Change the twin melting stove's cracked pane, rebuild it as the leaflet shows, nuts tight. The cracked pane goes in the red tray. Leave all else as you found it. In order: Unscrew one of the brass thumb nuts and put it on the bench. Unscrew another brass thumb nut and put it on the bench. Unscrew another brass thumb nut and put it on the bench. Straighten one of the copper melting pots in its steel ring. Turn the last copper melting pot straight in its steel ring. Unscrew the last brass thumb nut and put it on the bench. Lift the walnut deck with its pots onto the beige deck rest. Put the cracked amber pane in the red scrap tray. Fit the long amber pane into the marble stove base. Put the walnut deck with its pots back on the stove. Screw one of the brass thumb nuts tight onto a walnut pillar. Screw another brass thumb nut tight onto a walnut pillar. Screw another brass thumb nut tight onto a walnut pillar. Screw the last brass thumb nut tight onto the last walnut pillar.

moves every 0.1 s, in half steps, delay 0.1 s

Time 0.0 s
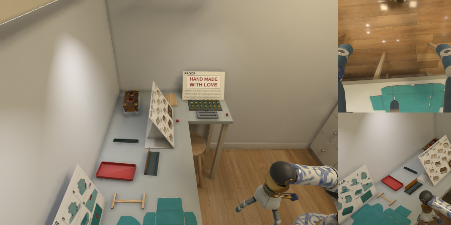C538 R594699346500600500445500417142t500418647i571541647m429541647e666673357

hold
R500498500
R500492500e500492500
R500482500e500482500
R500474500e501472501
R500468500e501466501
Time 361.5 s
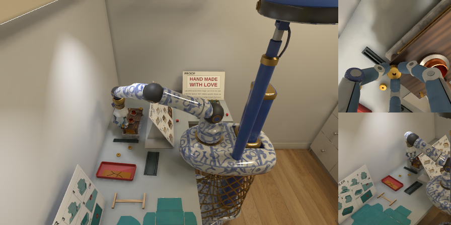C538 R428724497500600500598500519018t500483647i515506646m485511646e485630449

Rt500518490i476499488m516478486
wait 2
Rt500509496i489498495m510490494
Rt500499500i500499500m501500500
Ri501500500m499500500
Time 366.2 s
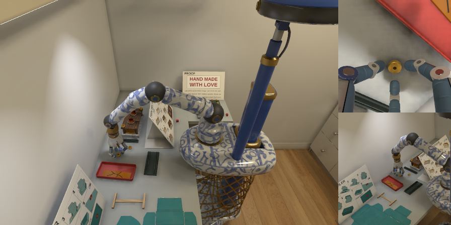C538 R426742453501600500400501497037t500474647i523513646m477513647e487626445

R501518501
R500514500
R500508500
hold
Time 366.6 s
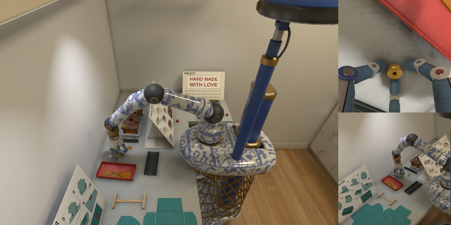C538 R426746454500600500400500497037t500474647i523514646m477513646e486629446

hold
R501500499i499500501
R501498499t500503500i498499500m502499500
Rt500508500i494496500m507496500
Rt500512500i490494500m510494500
Rt500502500i498499500m501499500
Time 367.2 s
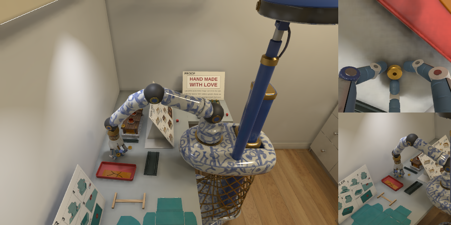C538 R426746453500600500400500497029t500478647i520512646m481511647e486629446

Rt500504498i494496497m506497497
Rt500505497i493496496m507496496
hold
hold
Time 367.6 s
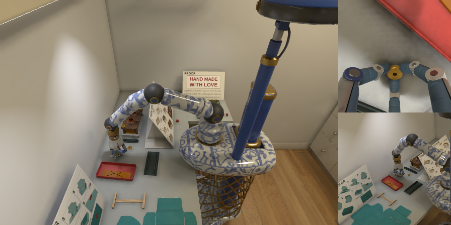C538 R426746453500600500400500497021t500482646i516509645m484509646e486629446

R501480501500498500500t500505498i493496497m507496497
R501456501500492500500
R500428500500476500500e523458499
R499408501500458500500
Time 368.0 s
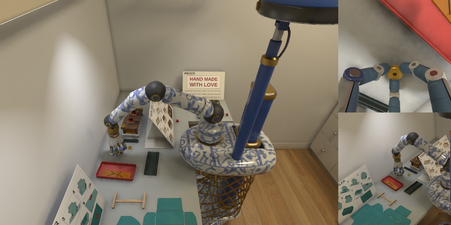C538 R426739454500600500400500492020t500482646i516509645m484509646e488626446

R500400506500446500500t500506498i492495497m508496497
R500406518500442500500t500507497i491495496m509495496
R503434551499442499500
R504464582499442499500
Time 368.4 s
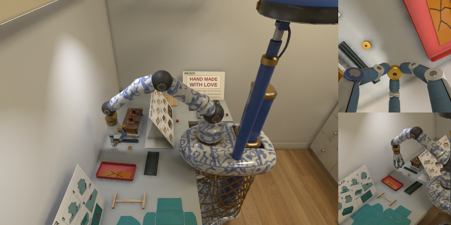C538 R426719457499600500412499453020t500483646i516509646m484509646e495614449

R504486598499444499500
R504496601500446500500
R504500601500448500500
R505498602500448500500
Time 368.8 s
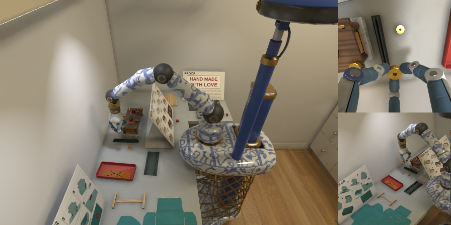C538 R427716478500600500439500421020t500483646i516509646m484509646e496612463

R505500602500448500500
R505500602501450501500
R505500602501450501500
R505500602500448500500
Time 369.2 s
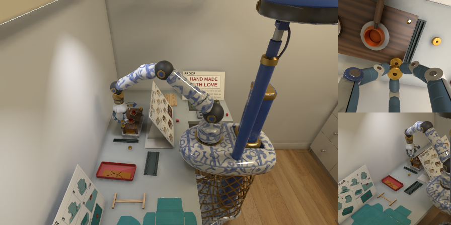C538 R428716501500600500474500403020t500483646i516509646m484509646e497615477

R504500604500448500500
R502500602501448501500
R504500601501448501500
R505500599501450501500i492494495m510496495
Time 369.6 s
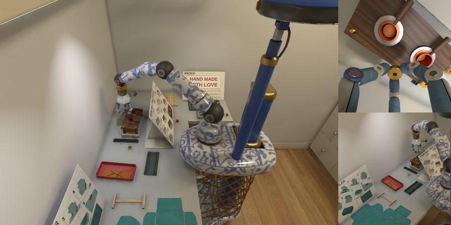C538 R429716524500600500514500401020t500483646i516509646m484509646e498622491

R506500594501454501500
R505500581500460500500
R502500560500470500500
R499500535501482501500
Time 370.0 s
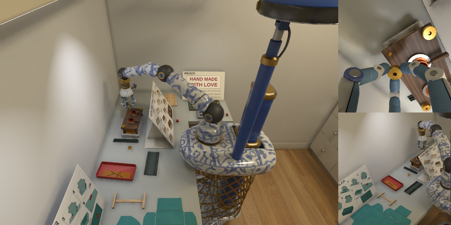C538 R431716543501600499546499411020t500483646i516509645m485509645e498632503

R500500516501492501500
hold
hold
hold
R501512499
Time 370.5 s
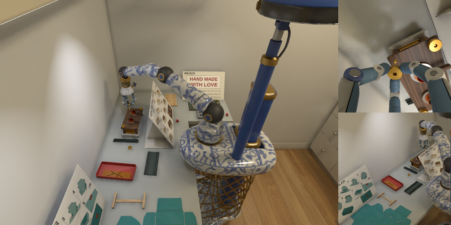C538 R431716546500600500551500414020t500483646i516509645m485509645e498636505

R503524500
R503526500
R503522500i490495496m508495496
R501516499
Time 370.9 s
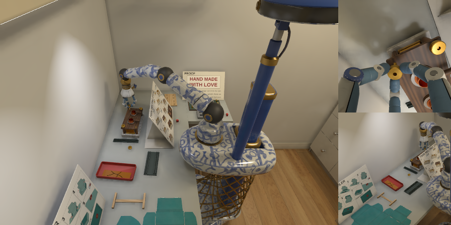C538 R431720546500600500551500414020t500483646i516509645m485509645e498637505

R500512500
R499508501
R499506501
hold
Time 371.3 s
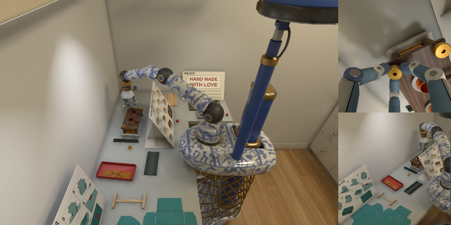C538 R431723546500600500551500414020t500483646i516509646m484509645e498638506

R500500497
R503500497
hold
R501500501
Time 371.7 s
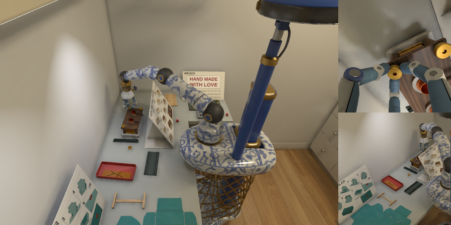C538 R431724546500600500551500414020t500482646i516509646m484508645e498638506

R500502503
hold
R500500500
hold
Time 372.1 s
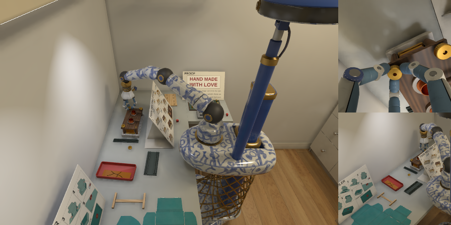C538 R431724546500600500551500414020t500483646i515509646m484508646e498639506

hold
R500502500
R499502499500502500500
R499502499500522500500
R500502500500548500500
R500502500500576500500
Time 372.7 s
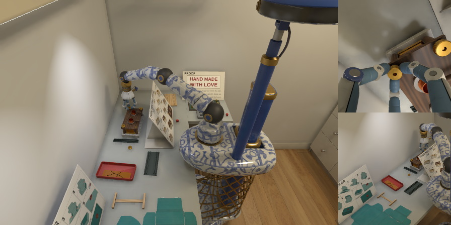C538 R431724546500600500540500408020t500483646i516509646m484509645e498639505

R500502500500598500500
R500500500501608499500
R500500500501610499500
R499502499500610500500e486502481
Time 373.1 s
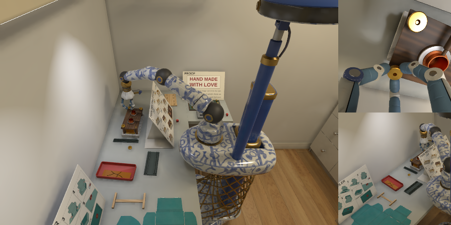C538 R431724546500600501467501405020t500483646i516509646m485509645e496638503

R500502500500608500500
R500502500500608500500
R500502500500608500500
R500500500500608500500
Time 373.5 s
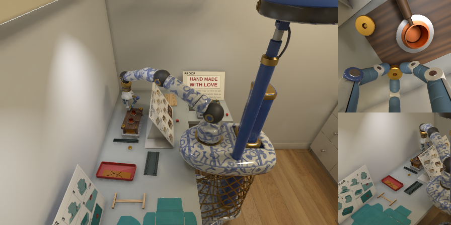C538 R431724546500600501408500460020t500483646i516509646m485509645e494638500

R500502500500608500500
R500502500500610500500
R500500500500610500500
R499502501500608500500
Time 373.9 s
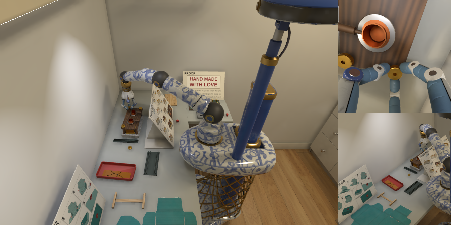C538 R431724546500600500409500541020t500482646i516509646m485509645e492639497

R499502501500608500500
R500500500500608500500
R500500500500608500500
R499500501501608499500
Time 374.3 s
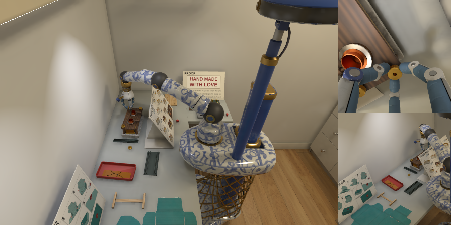C538 R431724546500600500469500595020t500482646i516509646m485509645e490640495

R499500501501608499500
R500502500501608501500
R501502501501610501500
R501500501500610500500
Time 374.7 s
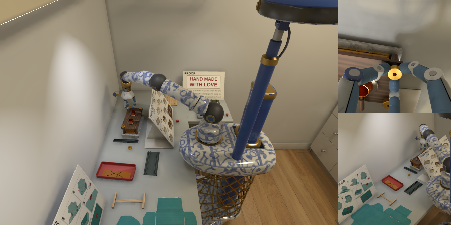C538 R431724546500600500550500587020t500482646i515509646m484509645e489641492

R500500500501608499500
R500500500501608499500
R500500503500604500500
R500500503500586500500
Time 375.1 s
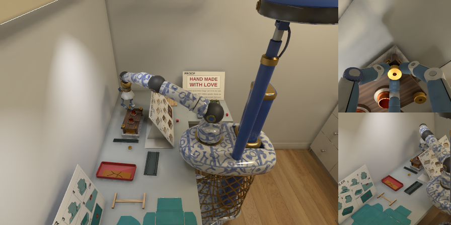C538 R431724546500600500598500522020t500482646i515509646m484509645e487642490

R501500501500562500500
R500500500500532500500
hold
hold
